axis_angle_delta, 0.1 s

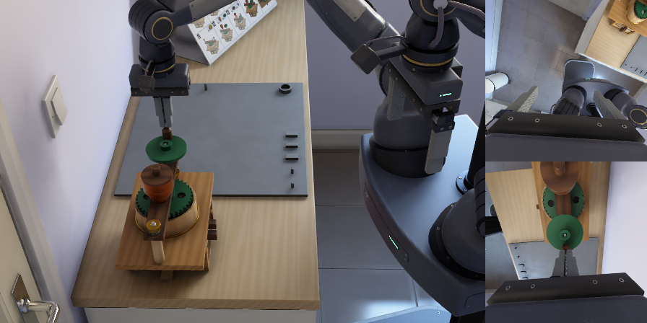R 558 -243 254, 0 1 -100, 96 -28 0, 2. L 268 220 493, 0 0 -100, 0 -100 0, 110. Base. Camera 653 864 1070, -17 -74 -65, -97 25 -4

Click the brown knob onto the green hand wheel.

right position: 0.0 0.0 -0.3; rotation: 0.68 -0.42 0.60 0.1; gripper: 0.6
left position: 0.0 0.0 0.0; rotation: -0.09 -1.00 0.00 0.1
base: 0.0 0.0 0.0
